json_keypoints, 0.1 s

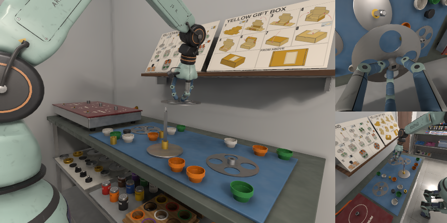R 536 37 226, 20 31 -93, 49 79 36, 21, tips 0 -14 146, 20 10 151, -19 7 150. Base. Camera -63 -448 291, 72 68 -17, 69 -72 2
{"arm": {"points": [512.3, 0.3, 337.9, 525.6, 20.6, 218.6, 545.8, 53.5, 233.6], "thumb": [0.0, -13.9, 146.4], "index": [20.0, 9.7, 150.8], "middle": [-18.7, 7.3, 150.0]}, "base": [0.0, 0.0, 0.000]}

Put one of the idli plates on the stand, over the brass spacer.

{"arm": {"points": [469.4, -4.9, 354.2, 484.6, 21.1, 237.3, 497.0, 43.0, 246.9], "thumb": [0.0, -13.3, 146.8], "index": [11.2, 7.6, 148.1], "middle": [-10.3, 5.8, 147.4]}, "base": [0.0, -0.1, 0.000]}
